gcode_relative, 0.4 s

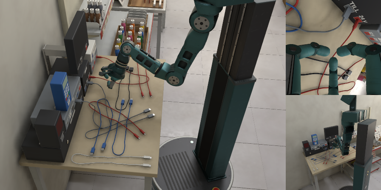R 450 -233 78, 31 -45 -83, -33 -88 35, 17, tips 0 -17 136, 14 8 136, -15 8 136. Base. Camera 654 1071 1220, -21 -69 -69, -96 28 1

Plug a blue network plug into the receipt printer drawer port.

G91 G1 X-20.4 Y60.1 Z0.3 A1.9 B3.5 C-24.2 S16.6
